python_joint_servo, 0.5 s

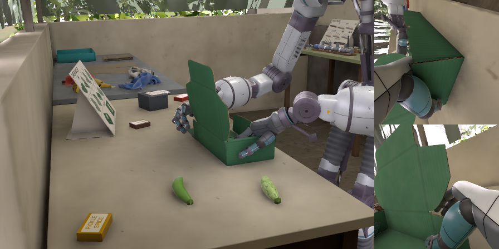R joints 10 28 -5 94 99 -35 -25, 640 -214 833, 25 80 -54, 92 -3 39, 62, tips 21 17 153, 30 99 155, 6 99 155. L joints 28 38 -45 108 42 -33 -76, 632 59 817, 81 -6 -58, 14 99 9, 5, tips 20 -46 151, 30 -72 153, 6 -72 153. Torso joints 546. Base. Camera 1411 1058 1285, -48 -83 -28, -86 51 -3
right.servo_j([0.174, 0.481, -0.085, 1.634, 1.720, -0.607, -0.444])
right.gripper.move(0.062)
right.move_thumb(0.021, 0.017, 0.153)
right.move_index(0.030, 0.099, 0.155)
right.move_middle(0.006, 0.099, 0.155)
left.servo_j([0.492, 0.663, -0.783, 1.888, 0.732, -0.572, -1.318])
left.gripper.move(0.005)
left.move_thumb(0.020, -0.046, 0.151)
left.move_index(0.030, -0.072, 0.153)
left.move_middle(0.006, -0.072, 0.153)
torso.move(0.546)
base.move(0.000, 0.000, 0.000)

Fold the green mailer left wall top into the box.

right.servo_j([0.177, 0.482, -0.087, 1.633, 1.715, -0.604, -0.439])
right.gripper.move(0.063)
right.move_middle(0.006, 0.099, 0.154)
left.servo_j([0.471, 0.656, -0.794, 1.861, 0.687, -0.504, -1.357])
left.gripper.move(0.000)
left.move_thumb(0.024, -0.065, 0.144)
left.move_index(0.030, -0.059, 0.149)
left.move_middle(0.006, -0.066, 0.151)
torso.move(0.545)
